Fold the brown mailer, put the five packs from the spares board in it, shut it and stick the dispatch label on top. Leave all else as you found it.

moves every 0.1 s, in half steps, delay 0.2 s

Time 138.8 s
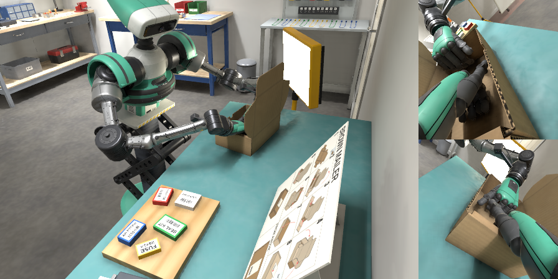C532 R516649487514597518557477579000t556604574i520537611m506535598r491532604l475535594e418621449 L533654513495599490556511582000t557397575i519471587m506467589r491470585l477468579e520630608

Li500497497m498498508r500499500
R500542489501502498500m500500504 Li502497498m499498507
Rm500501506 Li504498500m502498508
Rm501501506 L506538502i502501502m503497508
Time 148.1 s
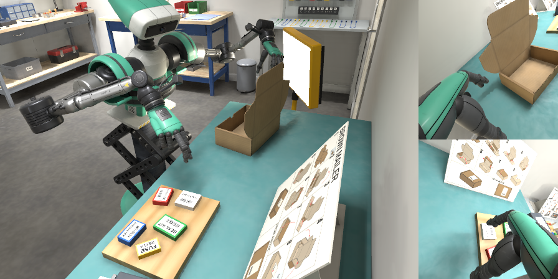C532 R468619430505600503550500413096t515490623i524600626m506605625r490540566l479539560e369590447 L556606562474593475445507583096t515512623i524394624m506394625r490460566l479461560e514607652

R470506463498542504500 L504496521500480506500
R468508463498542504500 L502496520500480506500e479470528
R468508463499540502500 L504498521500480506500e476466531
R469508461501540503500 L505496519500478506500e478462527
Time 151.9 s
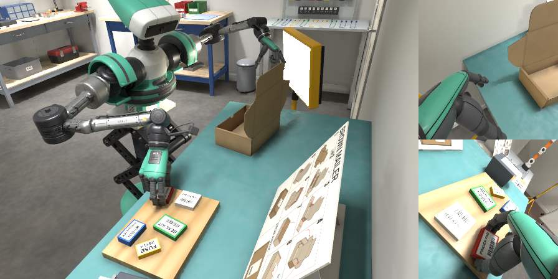C532 R459644413500600500483500401055t515510624i523580625m506580625r490540562l479540555e377598444 L559604571475591466419500558096t515512623i524394624m506394625r490460566l479461560e501585666

Rr500500497l500500498
hold
hold
Rr500501498l500501498
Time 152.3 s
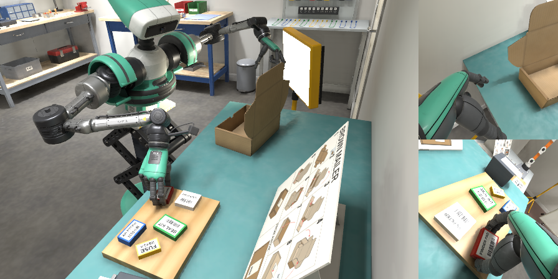C532 R459644413500600500483500401055t515510624i524580625m507580625r490540558l479540553e377598444 L559604571475591466419500558096t515512623i524394624m506394625r490460566l479461560e501585666

R498474499
R498430499
R504398506500498500500r499501499l500501499
R514398519500494500500
R533426540500486500500
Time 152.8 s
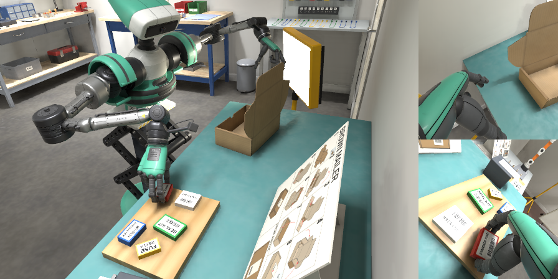C532 R459632413500600500483500401055t515510624i524580625m507580625r490541557l478541551e378597443 L559604571475591466419500559096t515512623i524394624m506394625r490460566l479461560e501585666

R555462565500476500500r500502500
R573486583500470500500e559512490
R578494592499468502500
R578494592500466500500
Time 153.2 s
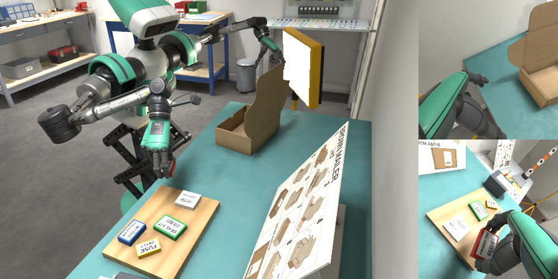C532 R469623425500600500498500400055t515510624i524580625m507580625r490543556l478542551e387598441 L559604571475591466419500558096t515512623i524394624m506394625r490460566l479461560e501585666

R578496594500466500500e575514497 L500500500
R578494592500466500500e574494499
R580494593500466500500e574474501
R578494592503466499500e570462504
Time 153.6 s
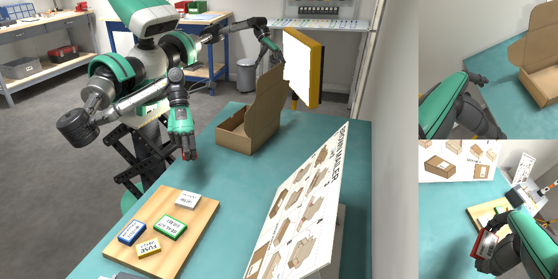C532 R484622443500600499521499402055t515510624i524580625m507580625r490543556l478542551e402600441 L559604571475591466419500559096t515512623i524394624m506394625r490460566l479461560e501585666

R577494591503468499500e574472510
R577492591501468498500e576476515
R578492594501466498500e579476523
R575498595500468500500e577482524
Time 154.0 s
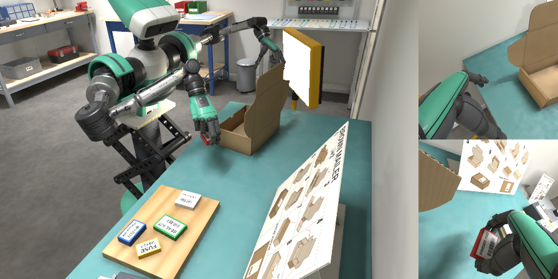C532 R500620461500600500542500409055t515510624i524580625m507580625r490543556l478542551e417594442 L559604571475591466419500558096t515512623i524394624m506394625r490460566l479461560e501585666

R572502596500472500500e580492532
R570508597500474500500e578500535
R570506597501474498500e577498543
R570508597501474498500e576500547
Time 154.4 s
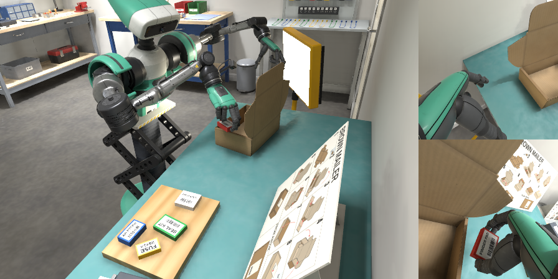C532 R514621480499600500560500420055t515510624i524580625m507580625r490543556l478542551e434591449 L559604571475591466419500558096t515512623i524394624m506394625r490460566l479461560e501585666

R570504597501476498500e573498553
R569508599501476498500e571498558
R570506597501474498500
R567514593501476498500
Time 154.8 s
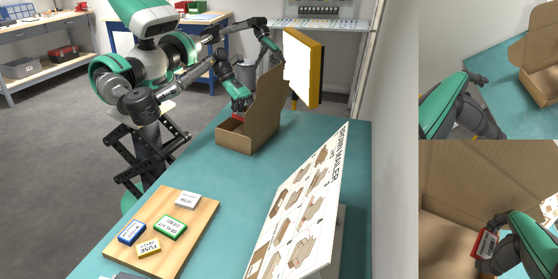C532 R528622500499600500573501431055t515510624i524580625m507580625r490543556l478542551e449591459 L559604571475591466419500558096t515512623i524394624m506394625r490460566l479461560e501585666

R562530585501482498500
R546558565501488498500
R528588538e519534527
R512600514
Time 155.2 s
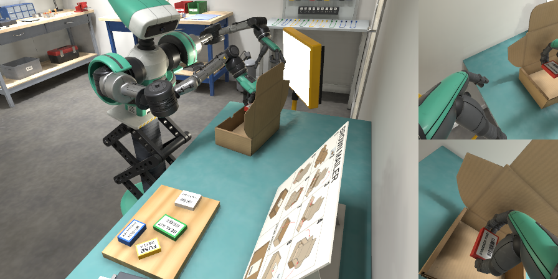C532 R540628517499600500581501442055t515510624i524580625m507580625r490543556l478542551e459593472 L559604571475591466419500558096t515512623i524394624m506394625r490460566l479461560e501585666

R504590502
R501564498
R499536497
R498516499
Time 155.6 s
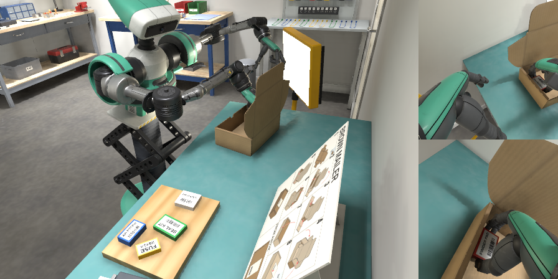C532 R542644519500600500582500442055t515510624i524580625m507580625r490543556l478542551e460600473 L559604571475591466419500559096t515512623i524394624m506394625r490460566l479461560e501585666

hold
hold
hold
hold
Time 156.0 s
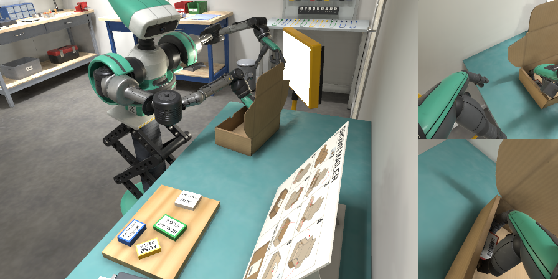C532 R542648519500600501581500442055t515510624i524580625m507580625r490543556l478542551e459602473 L559604571475591466419500558096t515512623i524394624m506394625r490460566l479461560e501585666

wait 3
Rt501510500i500495500m500496500
Rt499500500i500499500m500499500
Rt500499500i500501500m500501500
R500498500t500499500i500502500m500502500
Rt500499500i500503500m500502500
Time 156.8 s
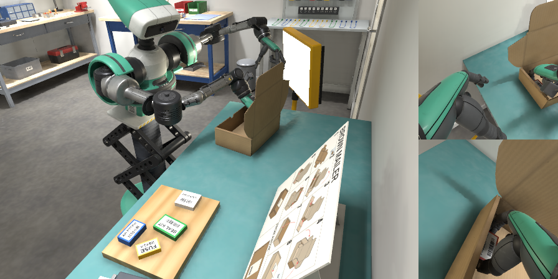C532 R542648519500600500581500442060t515508624i524582626m507582625r490543556l478542551e459602473 L559604571475591466419500559096t515512623i524394624m506394625r490460566l479461560e501585666

Rt500498500i500503500m500503500
R498498499t500493500i500509500m500508500r500499502l500499503
Rt500493500i500510500m500510500r500497504
Rr500498506l501498506
Rr500499503l501499503
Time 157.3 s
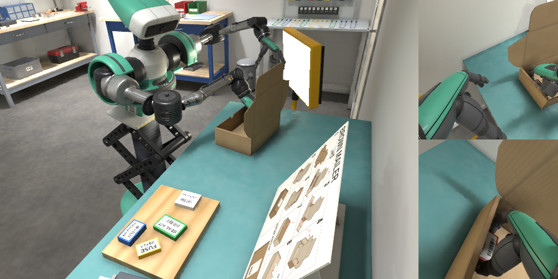C532 R542647519500600501581500442075t515501624i524592626m507591625r490541559l478541553e459601473 L559604571475591466419500559096t515512623i524394624m506394625r490460566l479461560e501585666

Rr500500502
Rr500500502l500500502
R500474500
R500430500r500500502e506464500
R492400492r500500502l500500502e500450494
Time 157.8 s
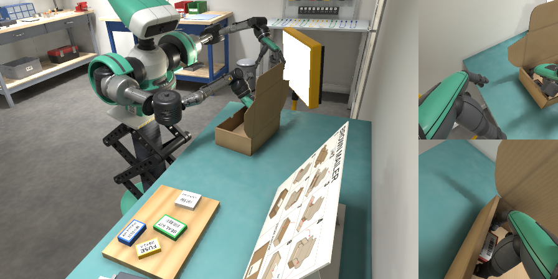C532 R542646519500600501581500442078t514500624i524593626m507593625r490540563l478539557e459601473 L559604571475591466419500559096t515512623i524394624m506394625r490460566l479461560e501585666

R481404477r500500502e489456480
R465430450497498501500e469472456
R447460425e447488434
R435474407500496500500e427496421
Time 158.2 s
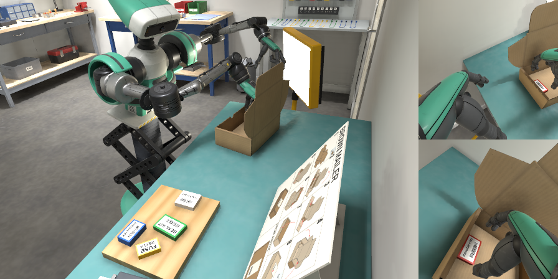C532 R537628512500600499582499443078t515500624i524593626m507593625r490540566l478539559e457593469 L559604571475591465419500559096t515512623i524394624m506394625r490460566l479461560e501585666

R431480401e412500420
R429482401499496502500
R430484403499496502500
R430482403499496502500
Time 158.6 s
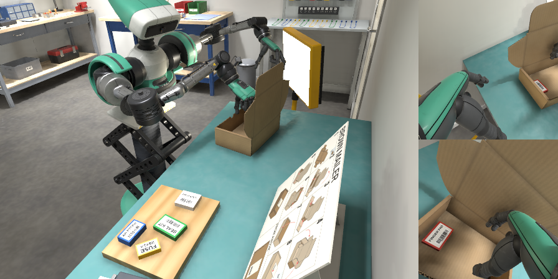C532 R524624493500600499583499445078t515500624i524593626m507593625r490540566l478539559e441592453 L559604571475591465419500558096t515512623i524394624m506394625r490460566l479461560e501585666

R431482401
R432482400499496502500e396494463
R434484398499496502500e393492470
R439488398500494500500e396494478
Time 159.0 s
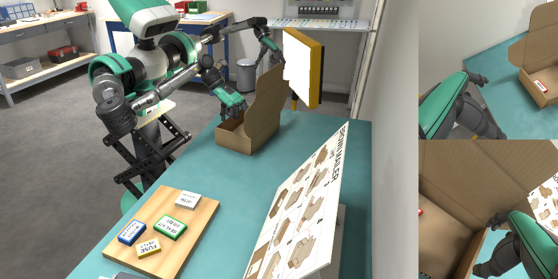C532 R510620473500600500585500447078t515500624i524593626m507593625r490540566l478539559e421593443 L559604571475591465419500559096t515512623i524394624m506394625r490460566l479461560e501585666

R444496396500494500500e400500486
R448500391499494502500
R449496389499494502500
R446500391499492502500
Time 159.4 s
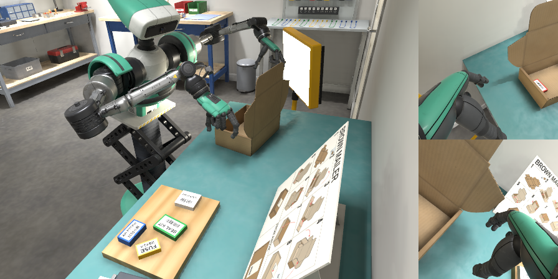C532 R501619455500600500587500450078t515500624i524593626m507593625r490540566l478539559e401592440 L559604571475591465419500558096t515512623i524394624m506394625r490460566l479461560e501585666

R447500389498492499500
R449504389500494500500
R451506390500494500500
R451506390500494500500
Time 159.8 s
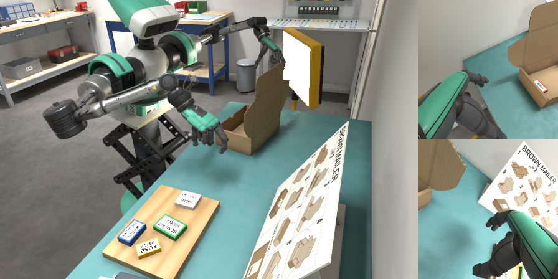C532 R491620433500600500589500455078t515500624i524593626m507593625r490540566l478539559e386592441 L559604571475591465419500559096t515512623i524394624m506394625r490460566l479461560e501585666

R452506388498494499500
R451506390497494501500
R453506395
R463504419500496500500
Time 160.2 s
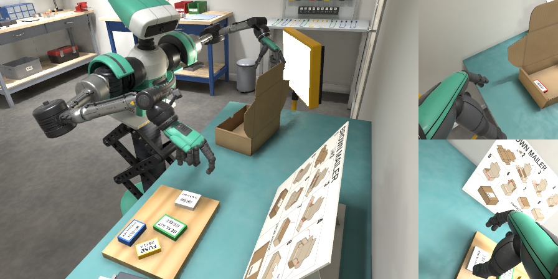C532 R480621408500600500591500459078t515500624i524593626m507593625r490540566l478539559e380592443 L559604571475591466419500558096t515512623i524394624m506394625r490460566l479461560e501585666

R480502459500498500500
hold
hold
hold
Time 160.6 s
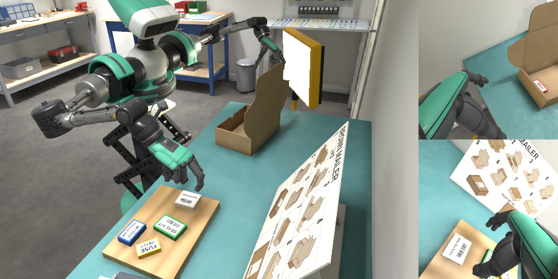C532 R476622400500600500592500461078t515500624i524593626m507593625r490540566l478539559e379592443 L559604571475591466419500558096t515512623i524394624m506394625r490460566l479461560e501585666

hold
hold
R504536526
R508574549500498500500
R507596551
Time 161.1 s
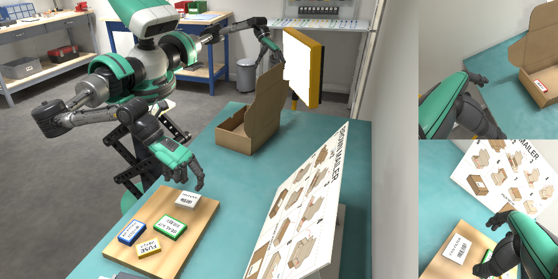C532 R477623402500600499592500460078t515500624i524593626m507593625r490540566l478539559e378593443 L559604571475591466419500559096t515512623i524394624m506394625r490460566l479461560e501585666

R503588529
R501568513501500498500
R500548504
R500524500
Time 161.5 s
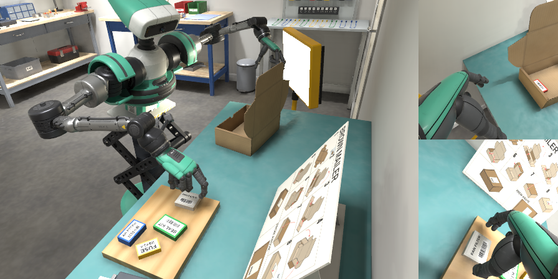C532 R478639409499600500592500461078t515500624i524593626m507593625r490540566l478539559e375594444 L559604571475591466419500559096t515512623i524394624m506394625r490460566l479461560e501585666

R500508500
hold
hold
Rt501501500
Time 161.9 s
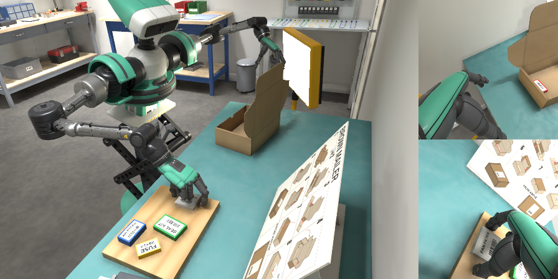C532 R478644409500600500592500461078t514500624i524593626m507593625r490540566l478539559e375595444 L559604571475591466419500559096t515512623i524394624m506394625r490460566l479461560e501585666

hold
Rt501506500i500496500m500494500
Rt501511500i500490500m500489500
Rt500513500i500489500m500488500
Rt500513500i500489500m500488500
Rt500512500i500489500m500490500
Rt500499500i500499500m500501500
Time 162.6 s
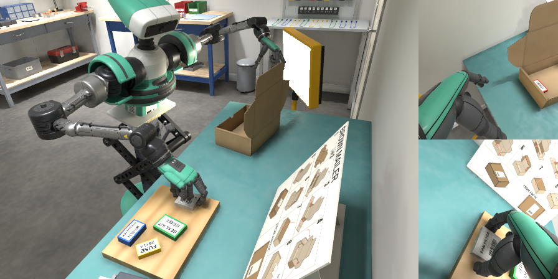C532 R477644409500600500592500461060t515508624i524583626m507582625r490540566l478539559e375595444 L559604571475591466419500559096t515512623i524394624m506394625r490460566l479461560e501585666

Rt501507500i500499499m499498499l501500500
Rt501515499i499496499m499495498r500500497l501500498
Rt501520498i499493499m500491498
Rr500500497l501500497
Rt501520498i499491499m500491498r500500497
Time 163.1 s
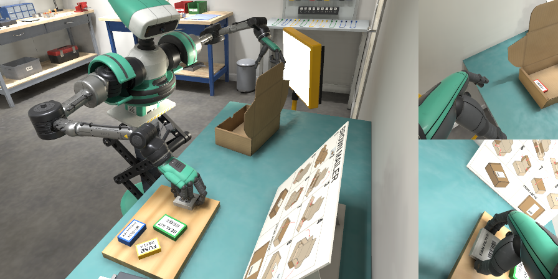C532 R478644409500600500592500461056t515509624i524580625m506580625r490540564l479539558e375595444 L559604571475591466419500559096t515512623i524394624m506394625r490460566l479461560e501585666

Rl500500498
Rr500500497l500500498
Rl500500498
Rr500501497l500501498
hold
Rr500501498l500501498
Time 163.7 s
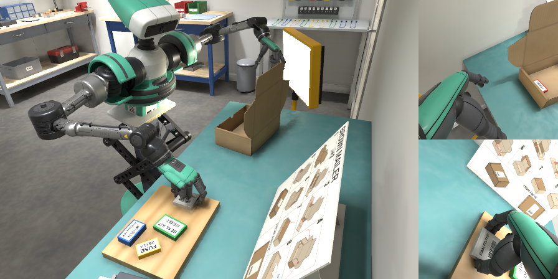C532 R477644409500600500592500461055t515509624i523580625m506579625r490541559l479540553e375595444 L559604571475591466419500559096t515512623i524394624m506394625r490460566l479461560e501585666

hold
R500476500r500501498l500501498
R500430500
R504398506e503482497
R509396519
R522422546500504500500
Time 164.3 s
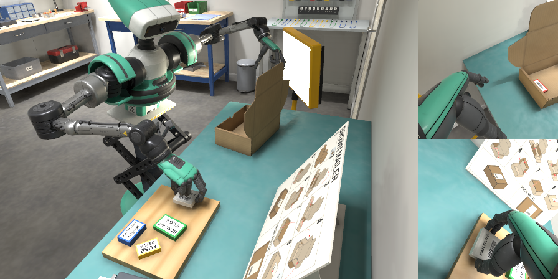C532 R478635409500600500592500461055t515509624i523580625m506579625r490542556l478542551e375593444 L559604571475591466419500558096t515512623i524394624m506394625r490460566l479461560e501585666

R540454575502506501500
R554478599502508501500
R560486606500508500500
R557490607500508500500
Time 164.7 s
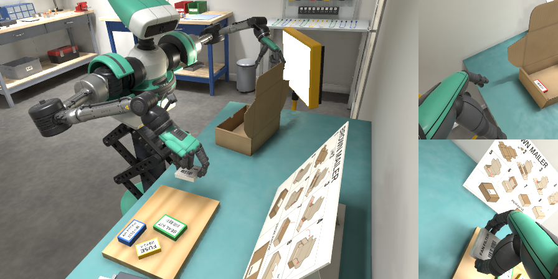C532 R485622422500600500591500458055t515509624i523580625m506579625r490542556l478542551e380592443 L559604571475591466419500558096t515512623i524394624m506394625r490460566l479461560e501585666

R554492608500506500500e561498489
R554494609503506499500
R554496609503506499500
R554498609502508501500
